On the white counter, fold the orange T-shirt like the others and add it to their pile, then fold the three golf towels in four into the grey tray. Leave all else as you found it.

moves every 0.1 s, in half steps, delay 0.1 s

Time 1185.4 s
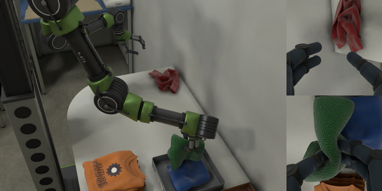C540 R540745461495599516533517407006t500489643i512511644m488512644e466674453 L490731617574567503433574496039t500528646i512473647m488472647e393680561

R491484554492486497500
R493486555492486497500
R492488557492486497500
R492490557494486495500i500481491
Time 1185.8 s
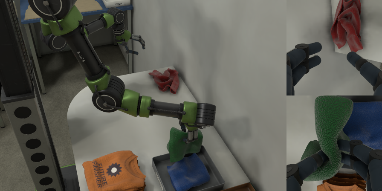C540 R540743468496599512539512409006t500489643i512511644m488512645e464675457 L490731617574567503433574496039t500528646i512473647m488472647e393680561

R492492557494484495500m500480491
R493496558494478495500
R495498559495472496500
R498502562497466498500
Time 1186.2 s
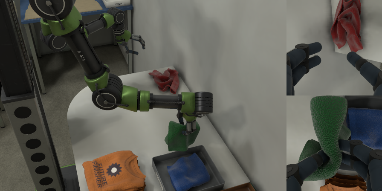C540 R539742478498600506548507413005t500489643i512512644m488512645e463675460 L490731617574567503433574496039t500528646i512473647m488472647e393680561

R498506564497462498500i500480491
R499510567497458498500
R498514569500456497500
R500514568500456497500
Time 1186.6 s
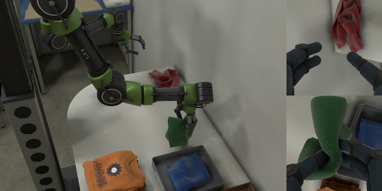C540 R539742488498600504563504422005t500490643i512512645m488512645e466674464 L490731617574567503433574496039t500528646i512473647m488472647e393680561

R499516567500458497500
R500516566498458499500
R500518563498456499500m500479490
R499516557498456499500
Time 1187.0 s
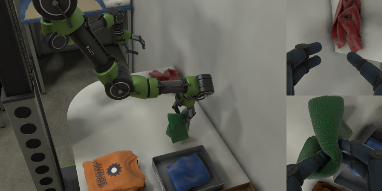C540 R539746500499600502582502442005t500490643i512512645m488512645e472671470 L490731617574567503433574496039t500528646i512473647m488472647e393680561

R498514552498456496500
R499510544500456497500
R496508538498456499500
R497506530500454500500
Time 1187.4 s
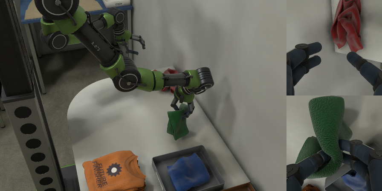C540 R540749509500600501593501465005t500490642i512512645m488512645e478667476 L490731617574567503433574496039t500528646i512473647m488472647e393680561

R495506529500454500500
R495504526500454500500
R496502525500454500500
R496502522500452500500
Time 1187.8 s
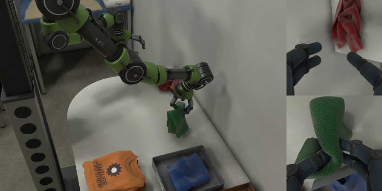C540 R539750514500600500599501490004t500490642i512512645m488512645e482663481 L490731617574567503433574496039t500528646i512473647m488472647e393680561

R497502518500452500500
R496502512500452500500
R495502509500454500500
R498502503500454500500
